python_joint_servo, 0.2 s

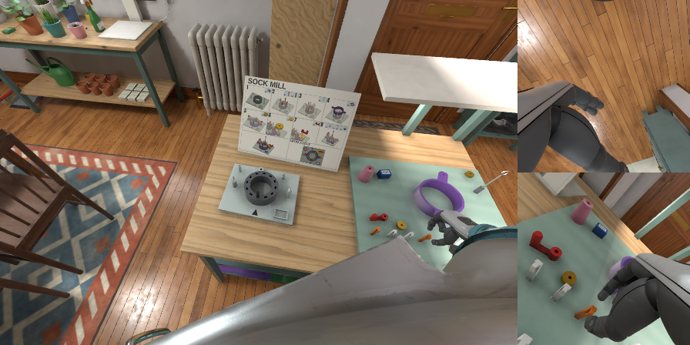R joints -38 17 51 95 54 -45 -22, 135 -595 865, -1 0 -100, 86 -50 -1, 15, tips 15 25 124, 15 68 125, 7 43 74. L joints -45 15 -1 66 2 -56 -1, -258 381 718, -95 20 -25, -27 -9 96, 96, tips 15 12 123, 21 -106 124, 4 -106 125. Torso joints 457. Base. Head -21 54. Camera 96 -26 1504, 55 -21 -81, -36 -93 0
right.servo_j([-0.665, 0.290, 0.884, 1.666, 0.934, -0.794, -0.390])
right.gripper.move(0.015)
right.move_thumb(0.015, 0.025, 0.124)
right.move_index(0.015, 0.068, 0.125)
right.move_middle(0.007, 0.043, 0.074)
left.servo_j([-0.792, 0.255, -0.018, 1.151, 0.034, -0.982, -0.009])
left.gripper.move(0.096)
left.move_thumb(0.015, 0.012, 0.123)
left.move_index(0.021, -0.106, 0.124)
left.move_middle(0.004, -0.106, 0.125)
torso.move(0.457)
base.move(0.000, 0.000, 0.000)
head.move(-0.364, 0.942)

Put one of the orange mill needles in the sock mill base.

right.servo_j([-0.649, 0.289, 0.866, 1.624, 0.939, -0.764, -0.416])
right.move_thumb(0.015, 0.026, 0.124)
right.move_index(0.015, 0.067, 0.125)
